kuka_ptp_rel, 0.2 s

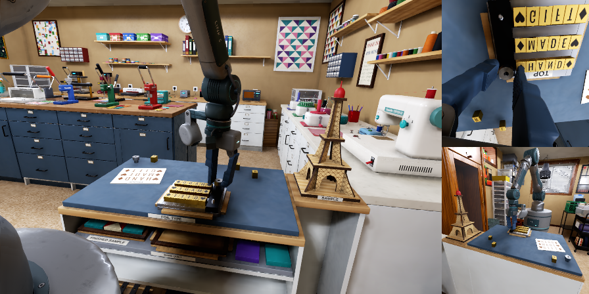R joints 5 37 111 8 31 -5, 546 -28 64, 2 7 -100, 12 99 7, 30. Torso joints 206. Base. Camera 11 -259 340, 89 35 -30, 38 -92 3

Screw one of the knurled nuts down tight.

PTP_REL {A1 -0.15, A2 0.11, A3 -0.21, A4 -1.59, A5 1.53, A6 -23.25}
